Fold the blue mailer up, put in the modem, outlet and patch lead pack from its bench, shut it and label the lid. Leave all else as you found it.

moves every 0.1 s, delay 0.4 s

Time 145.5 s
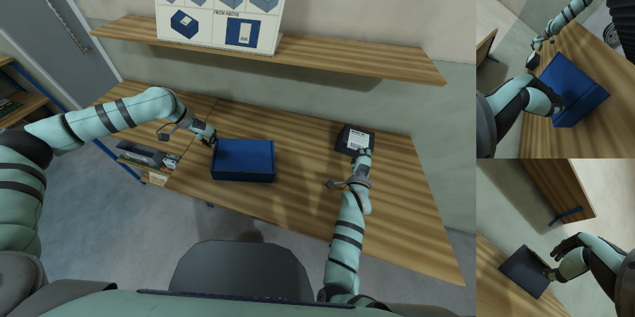C556 R614627337542550576524413544026t513520604i518559605m503559605e557626228 L474612341501600509400500504000t512466605i518458605m503459605e394561295 E503549

R507498511
R503498504
R500498500 Lt500497499
Li500499500
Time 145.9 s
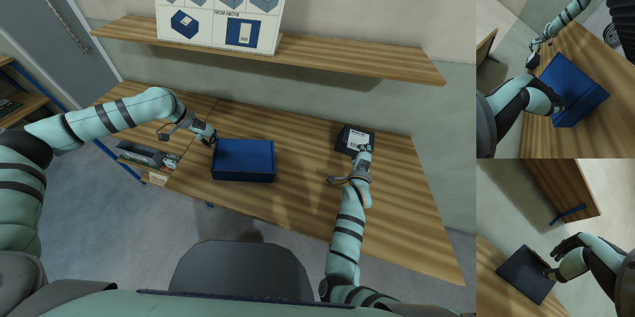C556 R618627343542549576524413543026t513520604i518559605m503559605e562626236 L474612341501600509400500504000t512466605i518458605m503459605e394561295 E503549

Rt500505500i500495500m500495500
hold
Rt500505500i500494500m500495500
Rt500504500i500494500m500495500
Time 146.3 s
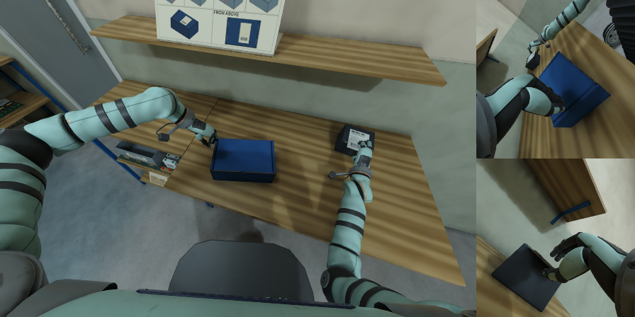C556 R619627346542550576524413543026t513520604i518559605m503559605e562626237 L474612341501600509400500504000t512467605i518460605m503459605e394561295 E503549

Rt500504500i500494500m500495500
Rt500504500i500494500m500495500
Rt500504500i500494500m500495500
Rt500505500i500494500m500495500
